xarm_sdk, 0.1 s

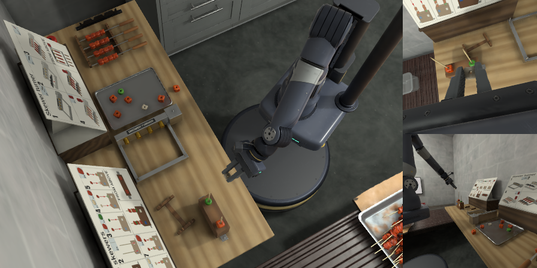R 501 -4 273, 62 -27 -73, -39 -92 0, 20. Base. Camera 904 178 1621, -31 -23 -92, -62 78 2
arm.set_servo_cartesian([500.6, -3.8, 272.6, 179.7, -42.8, -22.9])
arm.set_gripper_position(154)
base.move(0.0, 0.0, 0.0)

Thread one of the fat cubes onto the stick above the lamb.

arm.set_servo_cartesian([522.3, 44.0, 272.4, 180.4, -41.5, -23.4])
arm.set_gripper_position(109)
base.move(0.0, -0.1, 0.0)
